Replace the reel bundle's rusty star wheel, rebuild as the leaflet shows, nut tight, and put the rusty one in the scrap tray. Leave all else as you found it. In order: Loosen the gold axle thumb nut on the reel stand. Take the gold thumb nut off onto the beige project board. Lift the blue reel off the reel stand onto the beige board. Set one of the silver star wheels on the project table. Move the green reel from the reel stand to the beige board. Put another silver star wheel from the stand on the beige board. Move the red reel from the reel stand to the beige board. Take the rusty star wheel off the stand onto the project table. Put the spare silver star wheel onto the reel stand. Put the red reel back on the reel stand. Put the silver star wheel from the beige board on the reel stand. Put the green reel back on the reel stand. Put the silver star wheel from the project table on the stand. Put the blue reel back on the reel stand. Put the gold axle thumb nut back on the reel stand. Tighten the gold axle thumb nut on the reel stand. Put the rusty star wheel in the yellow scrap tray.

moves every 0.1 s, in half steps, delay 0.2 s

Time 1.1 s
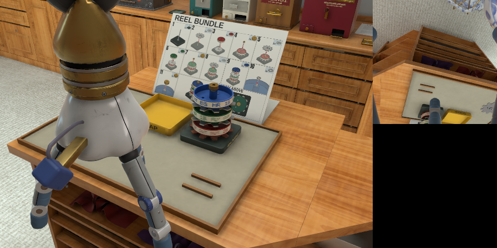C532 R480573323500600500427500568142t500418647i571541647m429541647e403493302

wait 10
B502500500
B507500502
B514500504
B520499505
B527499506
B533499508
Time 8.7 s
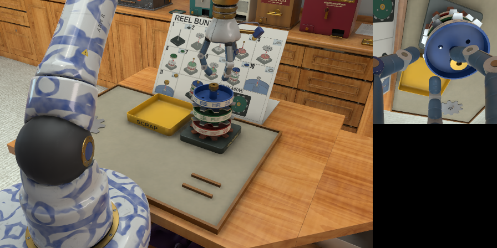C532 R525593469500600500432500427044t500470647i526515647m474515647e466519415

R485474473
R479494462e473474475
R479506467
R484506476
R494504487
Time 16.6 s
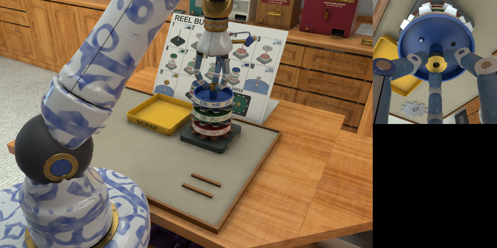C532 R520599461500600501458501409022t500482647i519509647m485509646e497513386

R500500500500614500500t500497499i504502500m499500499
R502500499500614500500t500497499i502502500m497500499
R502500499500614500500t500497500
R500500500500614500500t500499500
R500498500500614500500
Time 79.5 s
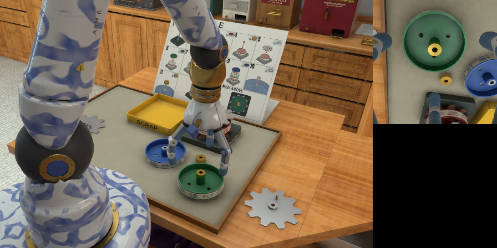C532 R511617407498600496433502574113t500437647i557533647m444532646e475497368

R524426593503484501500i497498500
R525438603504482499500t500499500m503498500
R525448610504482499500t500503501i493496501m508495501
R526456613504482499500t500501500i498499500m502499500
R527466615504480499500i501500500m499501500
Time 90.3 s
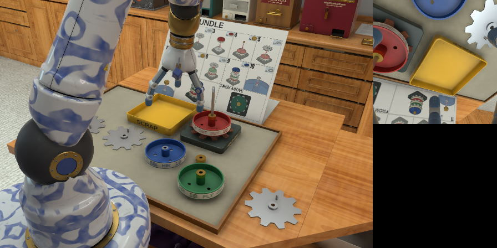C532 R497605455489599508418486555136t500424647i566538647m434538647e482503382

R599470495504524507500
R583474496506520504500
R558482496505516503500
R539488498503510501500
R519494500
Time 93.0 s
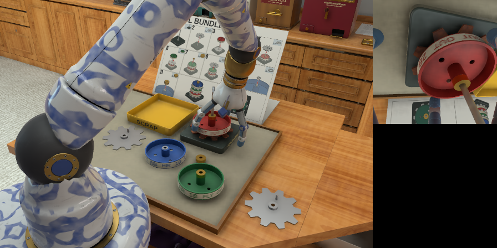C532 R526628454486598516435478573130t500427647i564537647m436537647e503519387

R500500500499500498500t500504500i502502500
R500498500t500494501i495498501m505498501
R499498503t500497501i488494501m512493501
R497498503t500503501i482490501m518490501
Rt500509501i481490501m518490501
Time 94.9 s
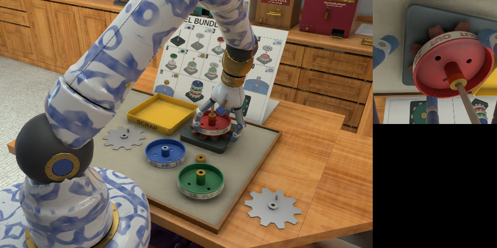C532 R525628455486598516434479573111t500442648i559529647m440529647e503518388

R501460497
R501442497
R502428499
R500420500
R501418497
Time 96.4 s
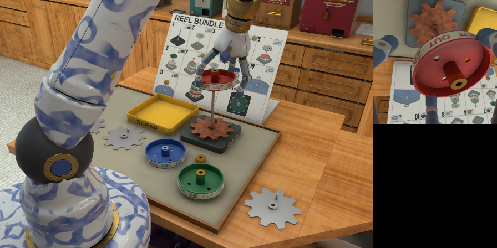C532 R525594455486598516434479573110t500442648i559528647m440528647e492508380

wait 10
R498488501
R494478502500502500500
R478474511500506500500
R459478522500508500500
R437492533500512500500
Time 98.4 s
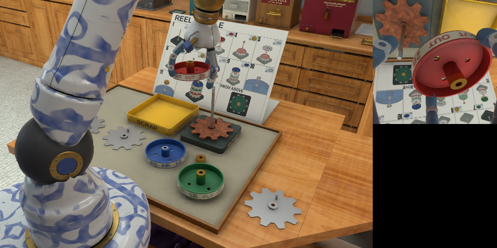C532 R506592465489598517445480581110t500442648i559528647m440527647e484505383

R412530545500518500500
R410532546500518500500
R410532548500516500500
R410532548502516499500
R410530548502516499500
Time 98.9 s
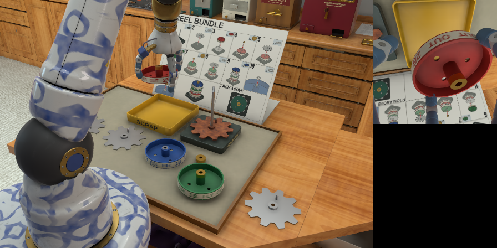C532 R482601478492598518458480589110t500442648i559528647m440527647e478506392

R410532548503516501500
R414538547501516502500
R417544543500516500500
R422552540502514499500
R432562537502512499500
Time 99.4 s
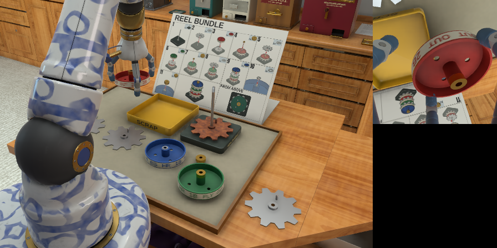C532 R459611491494598518472481594110t500442648i559528647m440527647e469512405

R454570525502508499500
R475574514503504501500
R490562503503502501500
R497548499
R502530499497500499500
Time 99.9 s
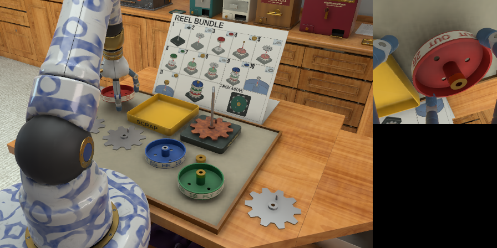C532 R446629498496598519480481596110t500442648i559528647m440527647e461522418

R504518499491500499500
R503508501489500497500
R500504500489500497500
R498502501491500497500
R500502500493500498500i484495501
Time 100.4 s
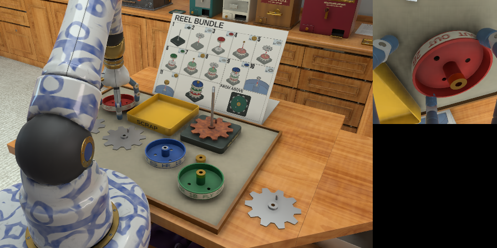C532 R446635497497599513480487597110t500442648i559528647m440527647e460527423

Rt500495500i490498502m512500502
Rt500488499i500504501m502506501
R500498500t500483498i507508500m494508500
Rt500486498i507508499m493508499
Ri506509499m494508499
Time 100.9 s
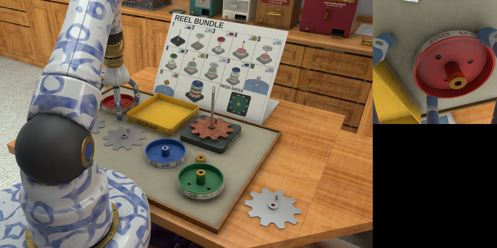C532 R446636497498600509480491598117t500435648i561529647m440531647e460529425

Ri502505499m498504499
hold
Ri499500500
Rm500499500
hold
R500498500
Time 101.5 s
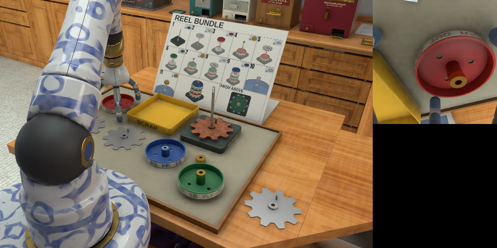C532 R446636498498600509480491598136t500424646i566538646m434538646e460529425

hold
R500498500
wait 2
R500490500
R500476500t500503500i497498500m503498500
R503454497t500509500i492495500m508496500
R508434493t500512500i489494500m511494500
R529420480t500510500i489494500m511494500
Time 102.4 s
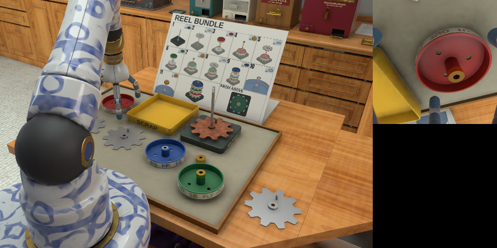C532 R446632498498600509480491598133t500425646i565537646m435537646e460528424

R552418466498502501500t500507500i489494500m511494500
R574426451t500504500i489494500m511494500
R586438441498504501500t500505500i495497500m505497500
R593450436497504499500t500506500i495497500m505497500
R596458433496504499500t500508500
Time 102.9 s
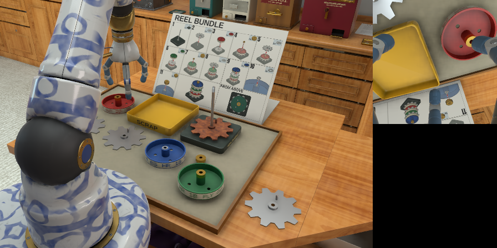C532 R458612489498600509481491598099t500439647i548528646m452528646e464516412

R598462433496504499500t500499500i496497500m505497500
R600462432496506501500t500502501i491494500m509495500
R600462432t500502500i500500501m500500501
R599464435497504499500t500503500i499500500m500500501
R598464433497504499500t500504499i504503500m496502500
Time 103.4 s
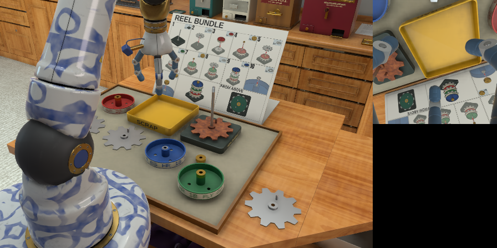C532 R483601472499600508485492599085t500443647i542524646m459524646e471506396

R598464433497504499500t500502500
R598466433498504501500
R595472436498504501500
R583490444497504499500
R566510456497504499500
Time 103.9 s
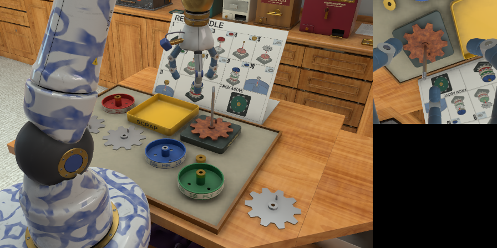C532 R509592455499600507488493599087t500448647i544526647m456526647e475501383

R540524474
R517526488
R505516496
hold
hold
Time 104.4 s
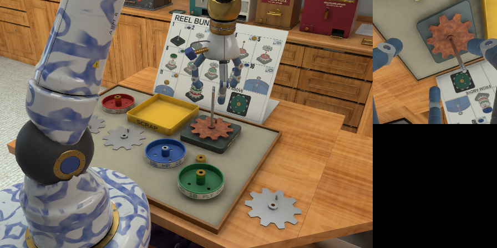C532 R521596446499600506490494599087t500448647i545526647m455526647e479502381

hold
R498516501
R500538500
R500568500
R500590500
R500604500
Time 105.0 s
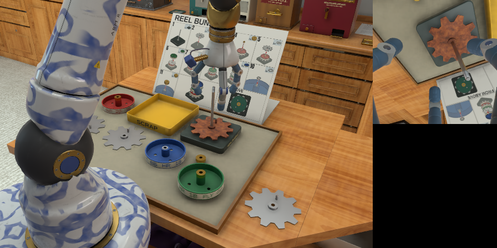C532 R521601447499600506490494599087t500448647i545526647m455526647e480503382

R500606500
R500590500
R500566500
R499542498
R499526498
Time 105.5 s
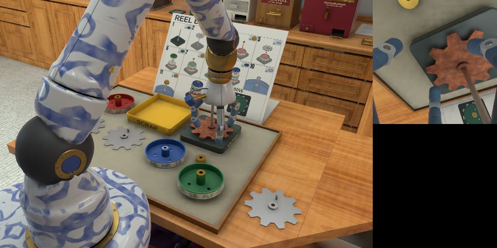C532 R522627447499600506490494599087t500448647i545526647m455526647e488510391

hold
hold
hold
R500500500t500505500i496497500m504498500
R500502500
Rt500505500i496497500m504498500
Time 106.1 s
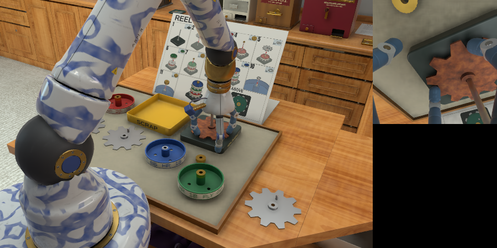C532 R521631446500600506490494599087t500448647i545526647m455526647e491513393

R498500501t500505500i499500500m501500500
Rt500505500i500501500m500501500
R500500500t500505500m500501500
Rt500505500m501500500
Rt500505500m501500500
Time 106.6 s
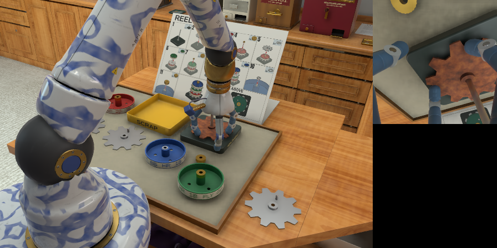C532 R521632447500600506490494599078t500456647i542524647m457525647e491513393

Rt500505500
Rt500506500
Rt500506500
Rt500506500
Rt500506500
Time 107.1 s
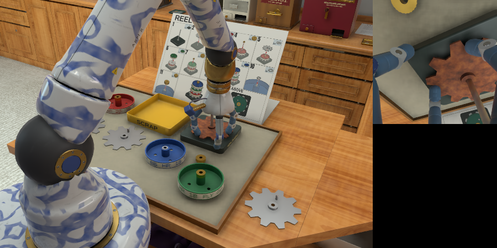C532 R521632447500600506490494599074t500464647i543525647m457525647e491513393

Rt500506500
Rt500506500
Rt500506500
Rt500506500
Rt500506500
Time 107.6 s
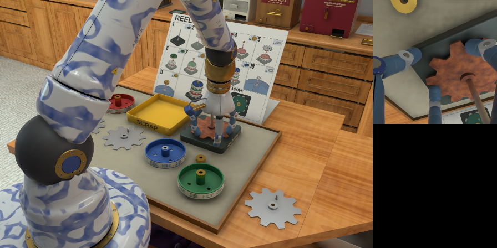C532 R521632447500600506490494599067t500473647i543525647m457525647e491513393

Rt500506500
Rt500506500
Rt500506500
Rt500506500
Rt500506500
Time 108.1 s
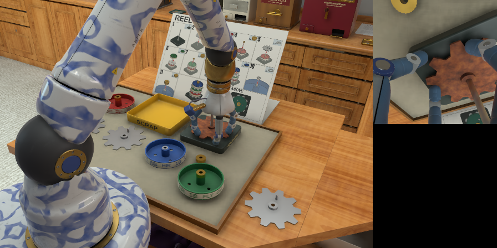C532 R521632447500600506490494599061t500482647i543525647m457525647e491513393

R500502500504500501500t500506500
R500502500509500501500t500506500
R500502500509500501500t500503498i496497500m504497500
R500502500509500501500t500506496i492495499m508495499
R500504500511500501500t500507496i491494499m509495499
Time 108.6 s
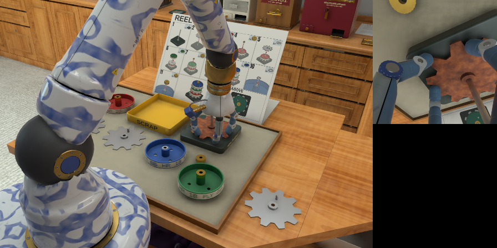C532 R521632446499600510491490599057t500489648i543525647m458525647e491512392

R499504498509500501500m507496499
R499502498506500500500t500504499i492497499m508497499
Ri492497499m508496499
Rt500505498i491496499m510496499
Rt500505497i490495498m511495498
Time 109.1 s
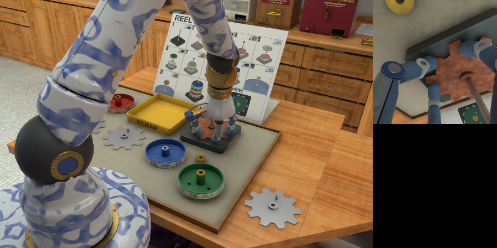C532 R521632446499599517491483598046t500494645i538521646m461521646e493512388

Rt500506497i488494498m512494498
Rt500507496i487494497m513494497
Rt500508496i486493497m515493497
Rt500509495i485492496m516492496
Ri483492496m517492496
Rt500510494i482491496m518491496
Rt500511493i481490495m519490495
Rt500512493i480490495m521490495
Ri479489494m522489494
Rt500513492i478488494m523488494
R501500502496500501500t500514491i477488493m524488493
R501496502494500500500
R501492502491500499500
R501490502491500499500
R499488503491500499500
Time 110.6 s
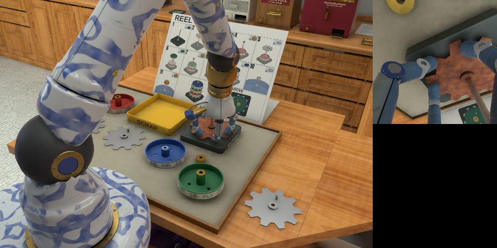C532 R521632446499599514491486599045t500495644i538521646m462521646e492512389

R499486503491500499500
R501484502
R500482500
R500472500500500500500
R500458500
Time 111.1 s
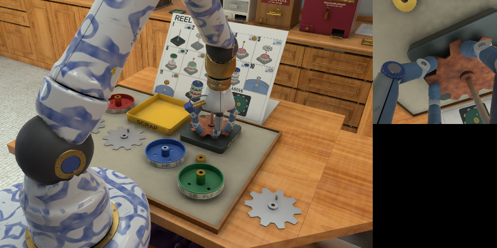C532 R521629447499600508491492599045t500495644i538521646m462521646e490511391

R500440500
R500426500
R500418500
R500418500
R501420502
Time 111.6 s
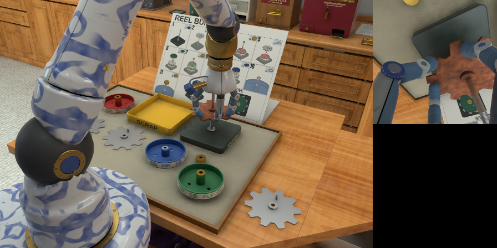C532 R521614447500600507491493599045t500495644i538521646m462521646e485507387

R500424500
R500440500
R501458502
R501478502
hold
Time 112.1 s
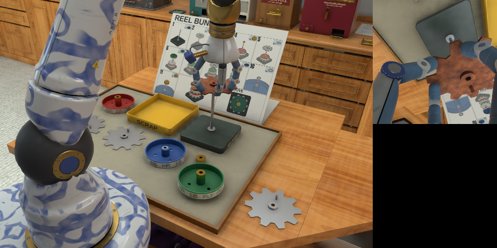C532 R521596447499600507491493599045t500495644i538521646m462521646e479502381

hold
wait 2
R501488497
R504478494
R520472483
R539474471
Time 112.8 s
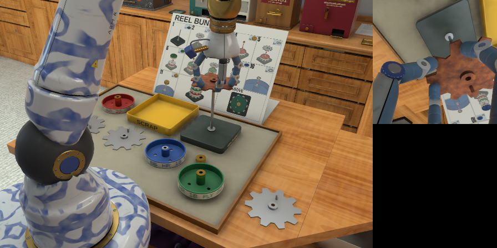C532 R521594447499600507491493599045t500495644i538521646m462521646e478501380

R563494454
R578522441502500499500
R586544434
R585552432
R585558432
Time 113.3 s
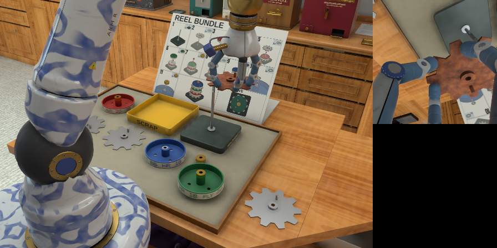C532 R534591437499600508490492599045t500495644i538521646m462521646e481502377

R586560434502500499500
R584562435
R581566438
R574576443
R566586449
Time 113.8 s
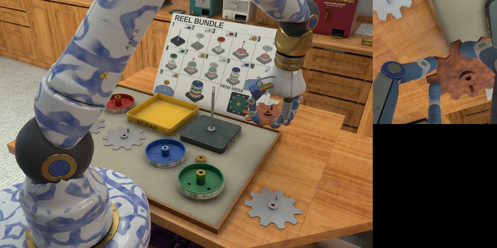C532 R556607420499600509490491599045t500495644i538521646m462521646e496508375

R545594464
R527596479
R510580493
R502558499
R498536501
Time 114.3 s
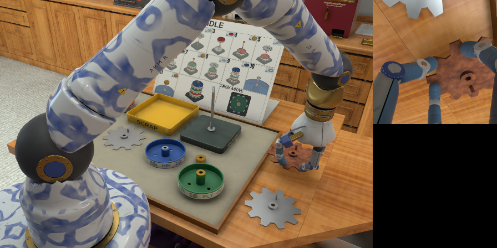C532 R571630409499600509490491599045t500495644i538521646m462521646e512521374

R498522501t500512493
Rt500499498i484491496m517491496
Rt500473503i497499499m504499499
Rt500461503i506504500m494504500
Rt500457502i507508500m493508500
